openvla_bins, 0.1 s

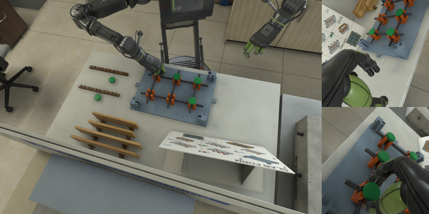R -23 -184 1035, 11 42 90, 95 21 -21, 35, tips 15 20 125, 24 70 126, 6 70 125, -10 43 56, -22 41 51. L 416 -254 892, 10 44 89, 83 -53 18, 49, tips 15 -15 124, 24 -79 125, 6 -78 125, -10 -40 66, -22 -40 60. Base. Camera 916, -9 -44 -89

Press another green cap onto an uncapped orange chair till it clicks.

125 125 124 127 128 128 134 128 126 128 128 131 128 128 130 128 128 127 130 128 127 130 128 128 128 128 128 128 131 128 128 128 128 128 128 128 128 128 128 128 128 128 128 128 128 128 128
